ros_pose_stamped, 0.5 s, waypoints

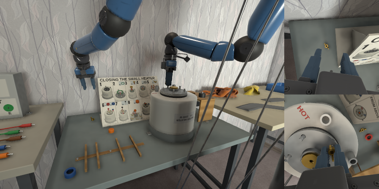R 448 -8 261, 0 0 -100, 93 -37 0, 15. L 651 402 221, 32 -15 -94, -26 -96 6, 42. Base. Camera -169 406 394, 89 -37 -27, -38 -93 2
right_pose: {position: {x: 0.4480, y: -0.0078, z: 0.2605}, orientation: {x: 0.828, y: 0.561, z: 0.001, w: 0.001}}
right_gripper: {position: 0.0146}
left_pose: {position: {x: 0.6515, y: 0.4022, z: 0.2205}, orientation: {x: 0.977, y: -0.122, z: 0.170, w: 0.054}}
left_gripper: {position: 0.0425}
base: {forward: 0.0000, left: 0.0000, turn_left: 0.000}

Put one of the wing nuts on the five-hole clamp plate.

right_pose: {position: {x: 0.4475, y: -0.0077, z: 0.2477}, orientation: {x: 0.828, y: 0.561, z: 0.000, w: 0.001}}
right_gripper: {position: 0.0073}
left_pose: {position: {x: 0.6514, y: 0.4022, z: 0.2206}, orientation: {x: 0.977, y: -0.122, z: 0.170, w: 0.054}}
base: {forward: -0.0002, left: 0.0001, turn_left: 0.000}
